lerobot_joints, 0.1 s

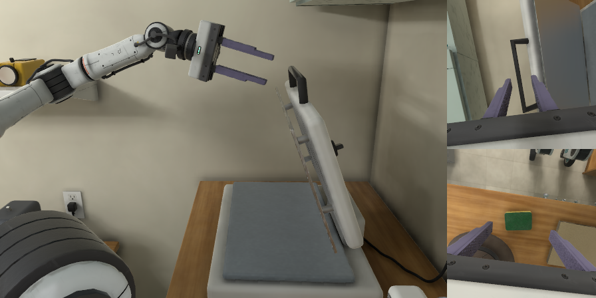R joints 94 42 -80 86 -88 103 -135, 516 -241 161, 0 0 -100, 0 100 0, 128. L joints 138 74 -118 81 -69 37 -100, 649 472 438, 94 -21 -27, -27 3 -96, 44. Torso joints 386. Camera 606 -379 535, -6 95 -32, 100 6 -2
{"right_j1.pos": 94.1, "right_j2.pos": 41.7, "right_j3.pos": -79.8, "right_j4.pos": 85.9, "right_j5.pos": -87.9, "right_j6.pos": 103.1, "right_j7.pos": -135.3, "right_grip.pos": 100, "left_j1.pos": 138.3, "left_j2.pos": 73.7, "left_j3.pos": -118.2, "left_j4.pos": 80.7, "left_j5.pos": -68.8, "left_j6.pos": 36.9, "left_j7.pos": -99.5, "left_grip.pos": 35, "t1.pos": 386.0}

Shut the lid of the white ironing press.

{"right_j1.pos": 94.1, "right_j2.pos": 41.7, "right_j3.pos": -79.8, "right_j4.pos": 85.9, "right_j5.pos": -87.8, "right_j6.pos": 103.1, "right_j7.pos": -135.3, "right_grip.pos": 100, "left_j1.pos": 137.9, "left_j2.pos": 73.7, "left_j3.pos": -118.4, "left_j4.pos": 80.9, "left_j5.pos": -69.9, "left_j6.pos": 34.8, "left_j7.pos": -97.8, "left_grip.pos": 35, "t1.pos": 386.0}
